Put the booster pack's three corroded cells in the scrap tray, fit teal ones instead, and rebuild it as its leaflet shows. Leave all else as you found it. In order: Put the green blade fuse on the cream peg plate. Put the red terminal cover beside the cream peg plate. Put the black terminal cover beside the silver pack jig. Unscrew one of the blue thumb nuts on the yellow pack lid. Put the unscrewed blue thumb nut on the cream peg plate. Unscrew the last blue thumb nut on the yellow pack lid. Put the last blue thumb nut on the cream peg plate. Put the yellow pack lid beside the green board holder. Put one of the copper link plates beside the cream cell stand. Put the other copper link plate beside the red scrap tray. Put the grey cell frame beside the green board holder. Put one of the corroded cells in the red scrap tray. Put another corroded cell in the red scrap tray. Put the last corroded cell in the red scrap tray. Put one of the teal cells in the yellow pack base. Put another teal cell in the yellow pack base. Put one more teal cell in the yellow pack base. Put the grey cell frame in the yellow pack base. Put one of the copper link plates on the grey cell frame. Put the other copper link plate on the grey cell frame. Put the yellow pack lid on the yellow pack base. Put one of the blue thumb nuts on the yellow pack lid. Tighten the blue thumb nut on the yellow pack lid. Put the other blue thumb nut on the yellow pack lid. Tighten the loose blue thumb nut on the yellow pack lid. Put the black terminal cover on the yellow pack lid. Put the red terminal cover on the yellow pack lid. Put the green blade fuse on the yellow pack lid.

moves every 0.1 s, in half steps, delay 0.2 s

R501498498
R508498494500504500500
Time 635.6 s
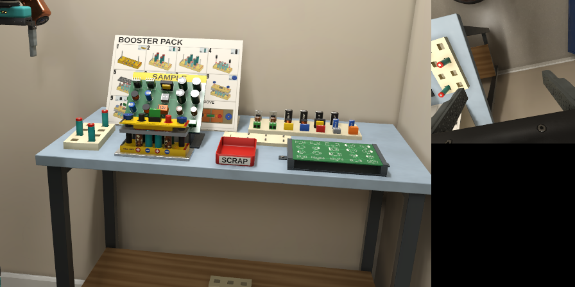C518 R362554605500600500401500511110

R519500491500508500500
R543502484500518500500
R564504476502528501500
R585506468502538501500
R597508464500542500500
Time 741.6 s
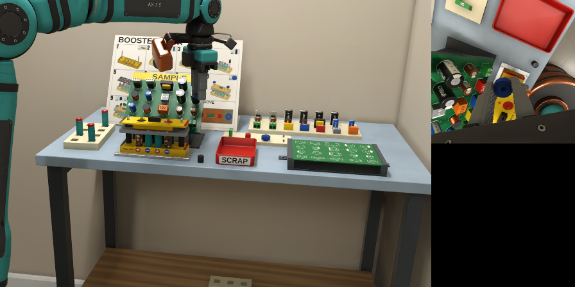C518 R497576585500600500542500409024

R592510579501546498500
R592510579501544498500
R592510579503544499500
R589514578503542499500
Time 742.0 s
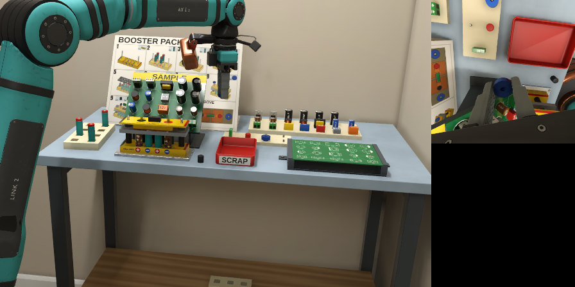C518 R513578599500600499516500401024

R579530569503538499500
R563550553500530500500
R536570532500520500500
R517582514
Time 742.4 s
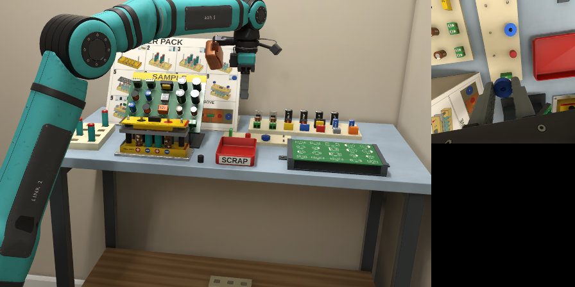C518 R527583612500600500493500400024

R501588503
R499586497
R499574497
R499556497
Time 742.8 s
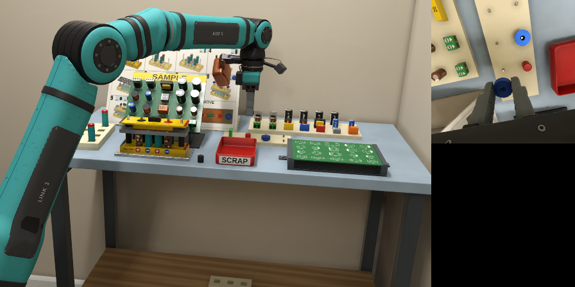C518 R530600614500600500489500401024

R499530497
hold
R496498499
hold
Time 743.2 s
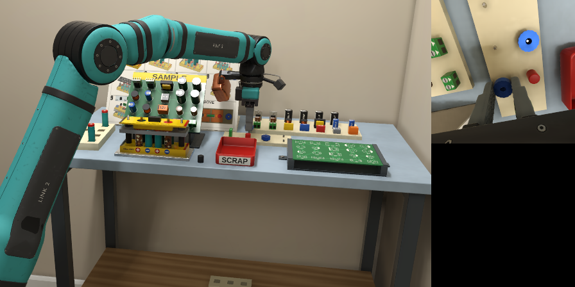C518 R530606614500600500489500401024

hold
hold
R499504497
R499510497
R499516497
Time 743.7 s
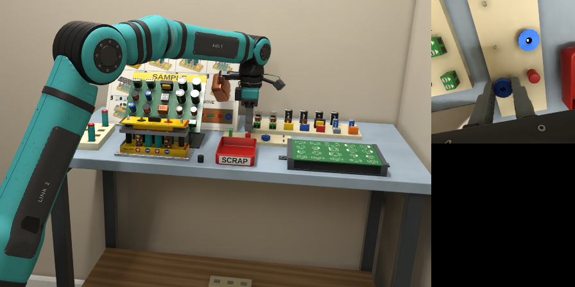C518 R530606614500600500489500401024

R499516497
R498512499
hold
hold
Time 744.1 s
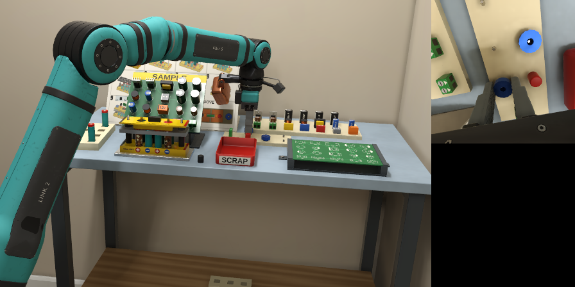C518 R530609614500600500489500401024

hold
R499496497500500500512
hold
hold
